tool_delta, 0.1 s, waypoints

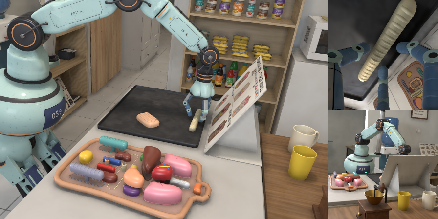R 183 547 1119, -1 100 0, 96 1 -27, 50, tips 0 -33 147, 29 17 146, -28 16 147. Base. Camera 582, 4 43 90, 100 -8 0

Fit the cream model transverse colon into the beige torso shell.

R500500513499500499499t500500500i500500500m500500500 B500499500
